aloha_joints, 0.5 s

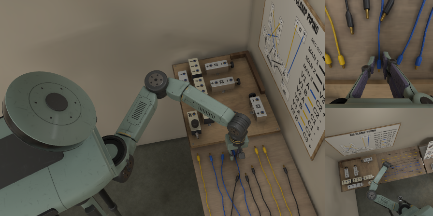R joints -41 103 96 106 81 83 45, 706 -92 19, 2 5 -100, -94 34 0, 19. Torso joints 618. Base. Camera 244 -646 1326, 19 58 -80, 88 -45 -12
[-0.711, 1.796, 1.669, 1.858, 1.418, 1.449, 0.789, 0.16, 0.618, 0.000, 0.000, 0.000]

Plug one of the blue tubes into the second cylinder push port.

[-0.711, 1.795, 1.670, 1.858, 1.420, 1.446, 0.789, 0.00, 0.617, 0.000, 0.000, 0.000]
